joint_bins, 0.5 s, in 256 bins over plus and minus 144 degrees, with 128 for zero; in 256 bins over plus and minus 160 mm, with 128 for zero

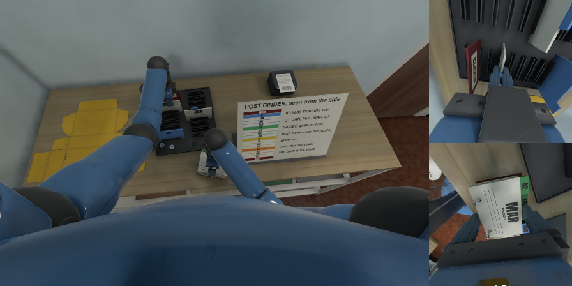R joints -38 -1 104 1 -103 137, 351 1 66, -1 1 -100, 99 -15 -1, 94. L joints -1 37 54 0 -90 -81, 644 210 88, 0 0 -100, -99 -15 0, 7. Torso joints 753. Base. Head 0 66. Camera 90 0 855, 41 0 -91, 0 -100 0

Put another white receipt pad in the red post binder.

128 127 132 129 127 124 255 128 127 134 128 123 128 0 128 128 128 128 128 128
